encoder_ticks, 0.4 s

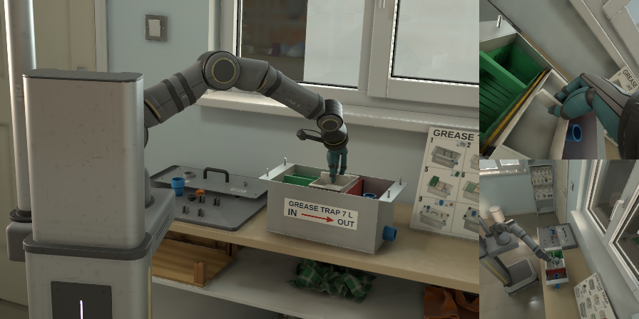R joints 56 54 -10 65 47 40 -66, 403 -487 158, -1 2 -100, 91 -42 -2, 4, tips 12 28 105, 18 44 106, 4 46 105. Torso joints 576. Base. Camera -1311 -408 692, 96 10 -28, 11 -99 3
2689,2658,1938,2790,2579,2507,1300,4,12,28,105,18,44,106,4,46,105,576,0,0,2048

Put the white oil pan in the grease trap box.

2716,2653,1976,2823,2614,2468,1240,0,12,35,103,17,39,105,4,44,104,576,0,0,2048
